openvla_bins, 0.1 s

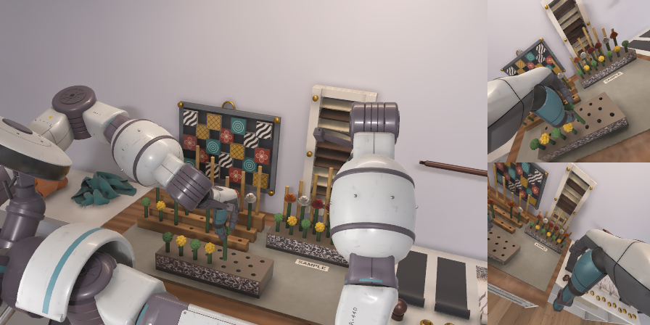R 248 91 1112, -5 93 38, 36 -34 87, 119, tips 21 -14 152, 30 130 154, 6 130 155. L -49 178 1340, 5 82 57, -37 54 -76, 18, tips 21 -39 153, 31 -79 154, 4 -77 150. Base. Camera 860, 5 -93 -38

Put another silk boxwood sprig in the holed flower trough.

128 128 128 128 128 128 255 128 128 128 128 128 128 128 128 128 128 131 129 128 128 128 7 128 128 128 128 128 128 128 128 128 128 128 128
